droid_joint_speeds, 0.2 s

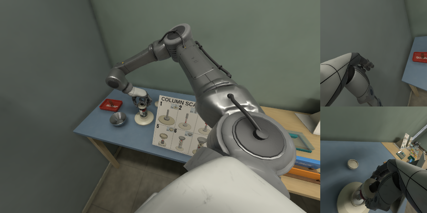R joints 96 52 -108 84 -82 98 -16, 583 -285 140, 1 0 -100, -47 -88 0, 51, tips 13 17 134, 26 84 136, 7 84 136, -11 45 62. L joints 89 64 -47 112 77 -99 65, 643 207 473, 0 0 -100, -100 0 0, 104, tips 9 10 133, 25 -112 135, 6 -113 135, -11 -113 131. Torso joints 760. Base. Head -39 44. Camera 120 -52 612, 55 -46 -70, -64 -77 0

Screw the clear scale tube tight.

[-0.10, -0.02, 0.05, -0.27, 0.35, 0.13, 0.49, 0.65, -0.005, -0.073, 0.011, 0.005, 0.038, 0.008, 0.001, 0.038, 0.011, 0.000, -0.002, 0.010, 0.00, 0.01, 0.00, 0.01, 0.00, 0.00, 0.00, 0.00, 0.000, 0.000, 0.000, 0.000, 0.000, 0.000, 0.000, 0.000, 0.000, 0.000, 0.000, 0.000, 0.000, 0.000, 0.000, 0.00, 0.00, 0.00]
